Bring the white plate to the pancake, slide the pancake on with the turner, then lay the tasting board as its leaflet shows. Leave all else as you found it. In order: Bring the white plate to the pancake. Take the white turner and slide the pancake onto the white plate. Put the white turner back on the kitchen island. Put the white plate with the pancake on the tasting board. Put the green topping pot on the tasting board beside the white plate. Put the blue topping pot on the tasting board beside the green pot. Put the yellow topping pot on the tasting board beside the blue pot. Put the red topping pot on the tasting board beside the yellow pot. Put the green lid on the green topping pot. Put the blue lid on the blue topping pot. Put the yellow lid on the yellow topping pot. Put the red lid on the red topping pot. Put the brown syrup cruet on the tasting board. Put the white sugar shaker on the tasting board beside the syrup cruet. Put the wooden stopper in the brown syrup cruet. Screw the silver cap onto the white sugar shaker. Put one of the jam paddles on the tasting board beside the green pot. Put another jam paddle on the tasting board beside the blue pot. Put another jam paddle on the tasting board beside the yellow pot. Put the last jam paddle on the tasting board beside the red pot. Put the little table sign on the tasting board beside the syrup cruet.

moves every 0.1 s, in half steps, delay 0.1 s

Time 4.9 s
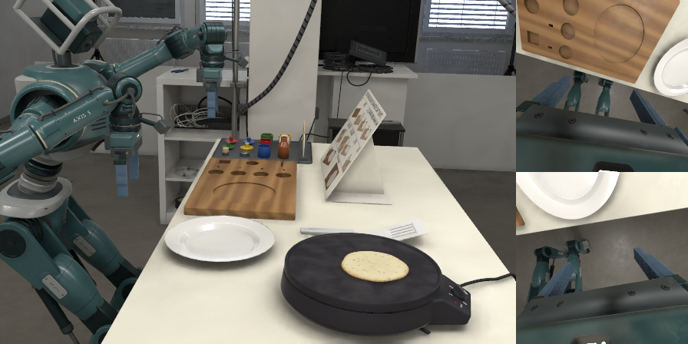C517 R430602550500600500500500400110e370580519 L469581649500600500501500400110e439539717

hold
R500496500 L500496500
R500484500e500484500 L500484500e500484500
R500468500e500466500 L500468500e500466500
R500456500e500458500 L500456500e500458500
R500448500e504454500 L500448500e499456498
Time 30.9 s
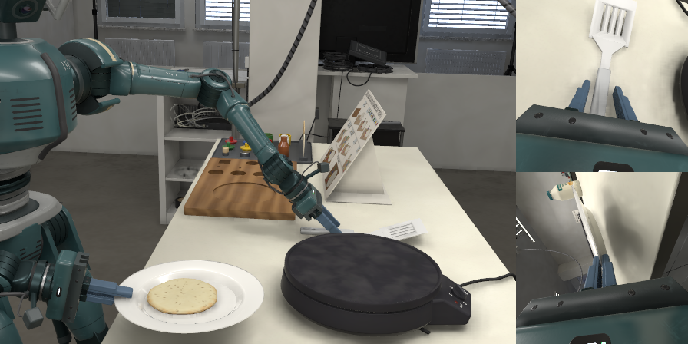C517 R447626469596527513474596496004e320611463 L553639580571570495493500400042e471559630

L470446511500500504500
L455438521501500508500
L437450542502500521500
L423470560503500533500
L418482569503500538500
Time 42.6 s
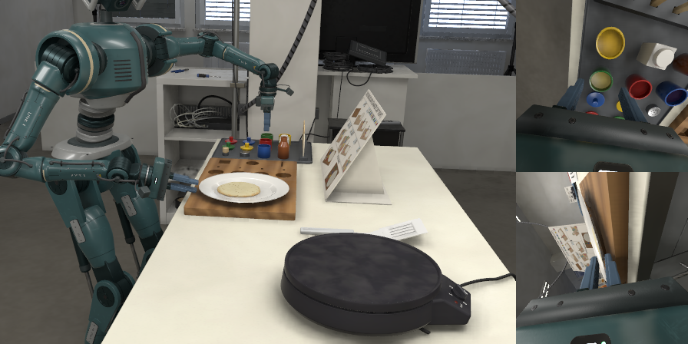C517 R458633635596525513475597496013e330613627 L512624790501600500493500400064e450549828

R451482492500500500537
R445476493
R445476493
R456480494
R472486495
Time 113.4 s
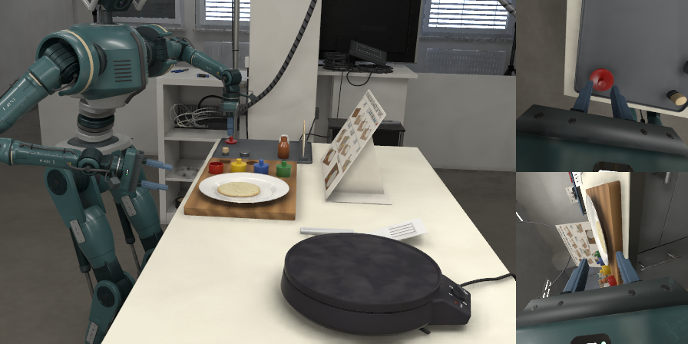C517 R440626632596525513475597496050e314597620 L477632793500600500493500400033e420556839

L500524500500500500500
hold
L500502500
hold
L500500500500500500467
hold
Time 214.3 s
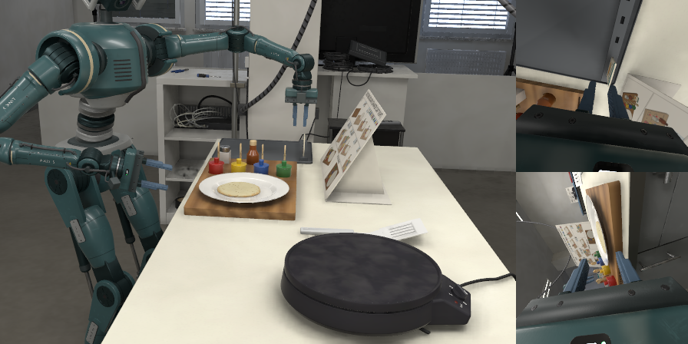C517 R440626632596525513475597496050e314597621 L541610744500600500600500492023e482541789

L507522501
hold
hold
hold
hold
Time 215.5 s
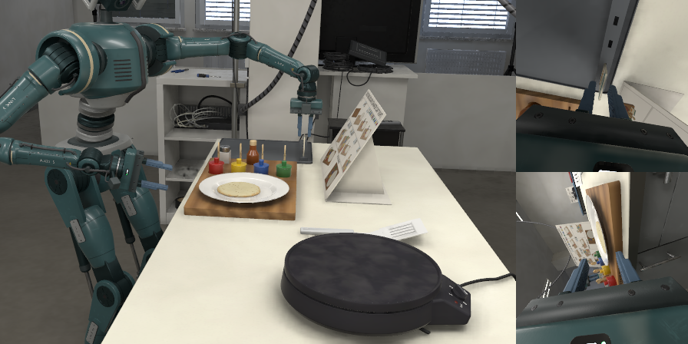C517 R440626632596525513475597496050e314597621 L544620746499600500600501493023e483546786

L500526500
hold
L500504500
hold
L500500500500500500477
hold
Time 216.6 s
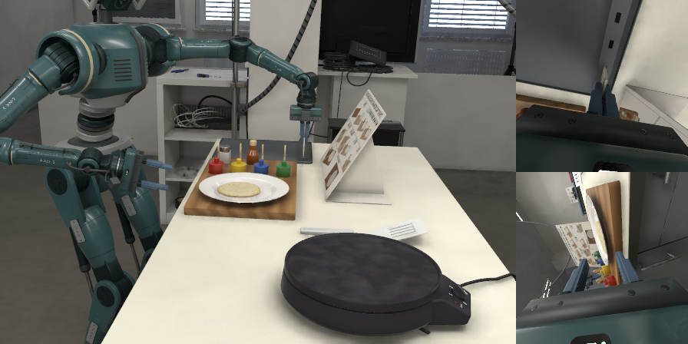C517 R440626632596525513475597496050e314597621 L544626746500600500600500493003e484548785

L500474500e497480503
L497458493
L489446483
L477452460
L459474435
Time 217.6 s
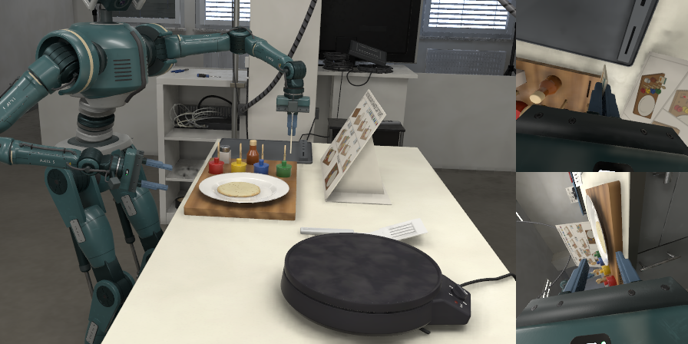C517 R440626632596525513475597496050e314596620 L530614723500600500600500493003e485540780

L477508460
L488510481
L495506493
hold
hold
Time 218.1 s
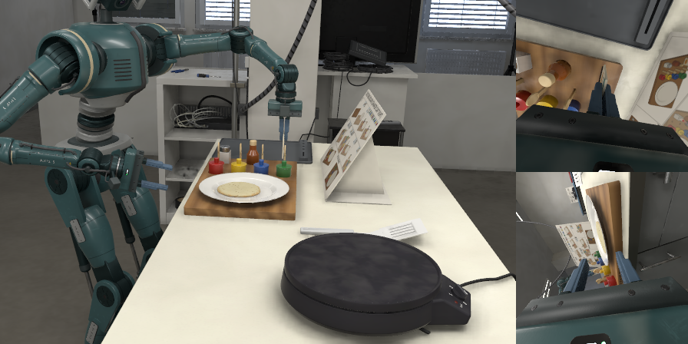C517 R440626632596525513475597496050e314596620 L524615713499600500600501493003e486540775

hold
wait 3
L500508494
L499516487499500498500
L498518486
L498516490
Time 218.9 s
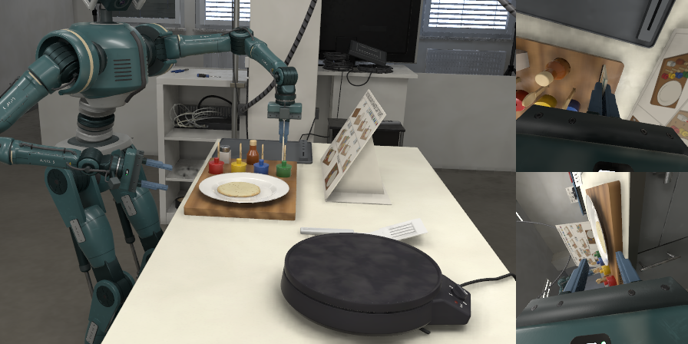C517 R440626632596525513475597496050e314596620 L524617712500600500600500493003e486540774

L500514496
L500512500
L500506500
hold
hold
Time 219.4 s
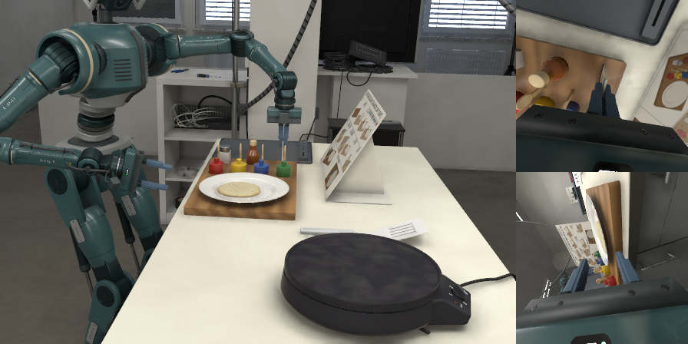C517 R440626632596525513475597496050e314596620 L523620710500600500600500493003e486542773

L500500500
hold
L500502500
L500506500
L500510500
L500510500
L500508500
L500508500
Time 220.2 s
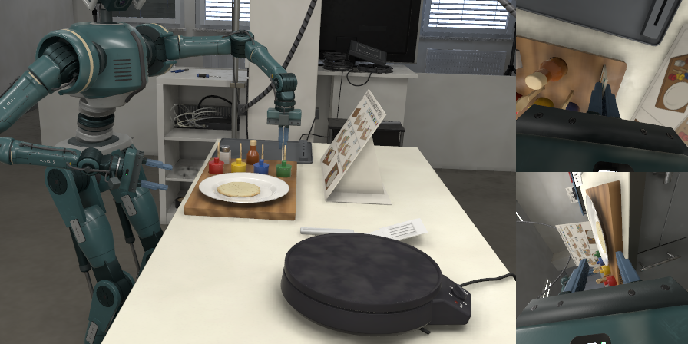C517 R440626632596525513475597496050e314596620 L523622711500600500600500493003e486543772

L500510500
L500510500
L500510500
L500510500
hold
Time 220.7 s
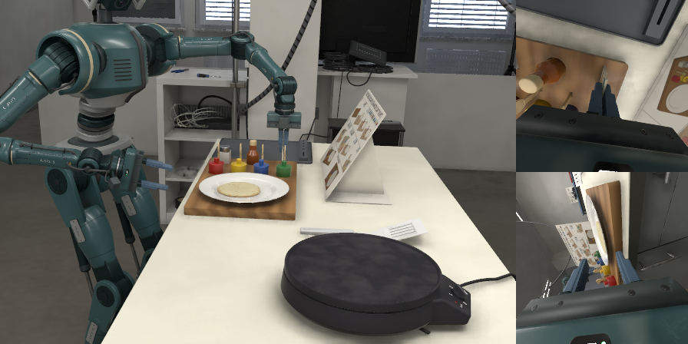C517 R440626632596525513475597496050e314596620 L523625710500600500600500493003e486544772

L500504500
hold
hold
L500500500
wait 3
L500500500500500500510
L500500500500500500506
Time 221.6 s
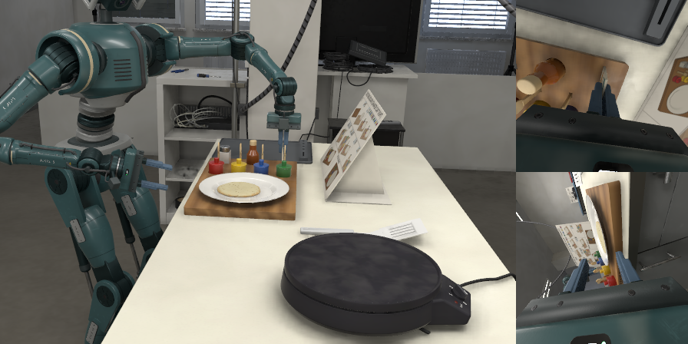C517 R440626632596525513475597496050e314596620 L523625710500600500600500493003e487545772

hold
hold
L500494500500500500516
L500480500
L500458500
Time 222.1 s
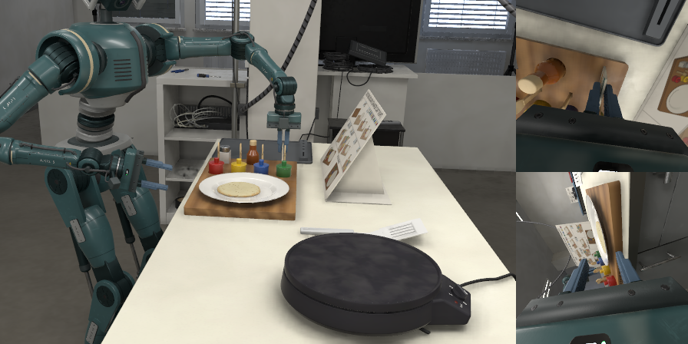C517 R440626632596525513475597496050e314596620 L523625711500600500600500493009e486544772

L496434502
L490422507500504500500
L475432513500514500500
L463448520500522500500
L453468526500530500500
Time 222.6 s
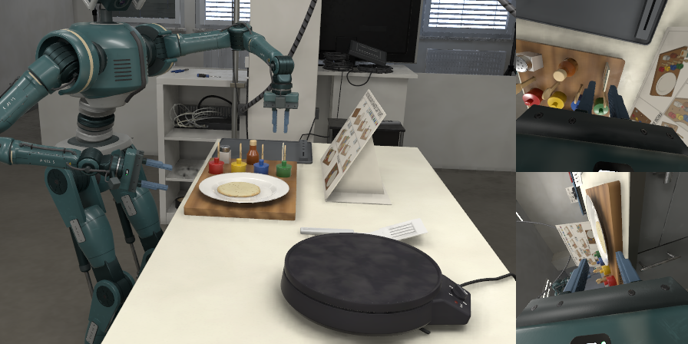C517 R440626632596525513475597496050e314596620 L519607713501600500599499486025e485537777

L445482530500534500500
L442490531503534501500e484488544
L442490531503534501535e482490545
L442490531501534502500e480494545
L440490532501536502500
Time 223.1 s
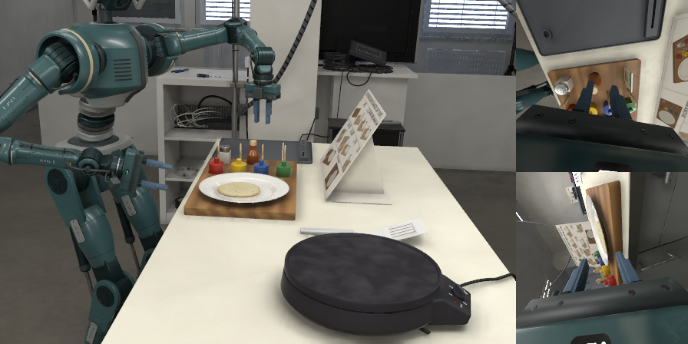C517 R440626632596525513475597496050e314596620 L506603720501600500591499458030e480533790

L440490532501536502500
L442490531500534500500
L449492528500530500500
L455494523501526502500
L468496516501518502500
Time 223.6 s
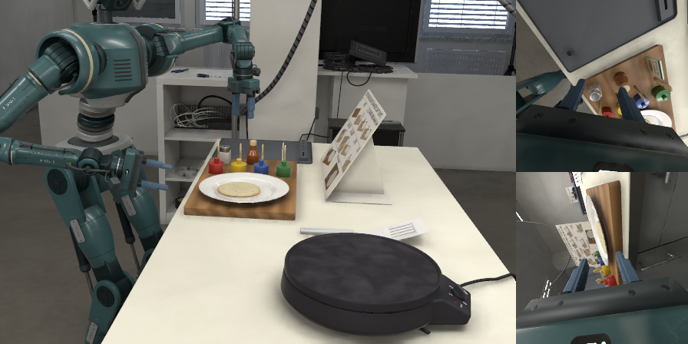C517 R440626632596525513475597496050e314596620 L488600730501600500570499429060e474534802

L481496510501510502500
hold
hold
L500500500500500500500
hold
hold
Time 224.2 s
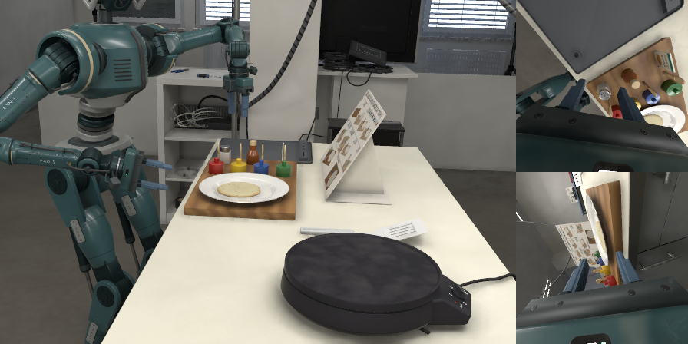C517 R440626632596525513475597496050e314596620 L485599732501600500565500424060e472534805

hold
hold
hold
hold
hold
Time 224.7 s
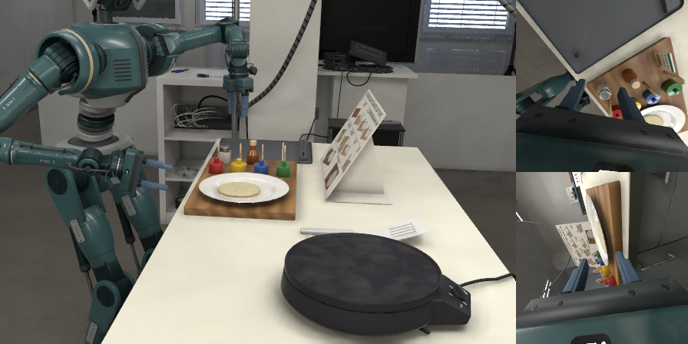C517 R440626632596525513475597496050e314596620 L485599732501600500565500424060e472534806

hold
hold
hold
hold
hold
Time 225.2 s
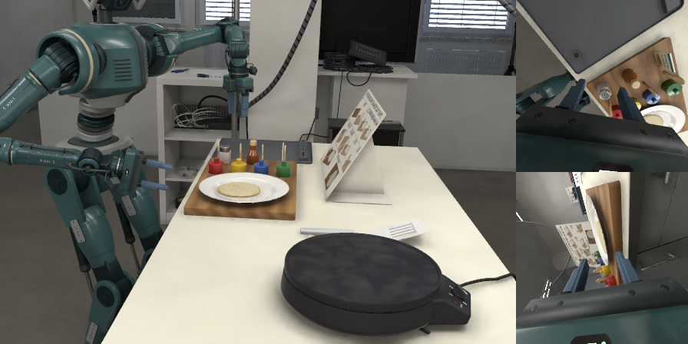C517 R440626632596525513475597496050e314596620 L485599732501600500565500424060e472534806

done
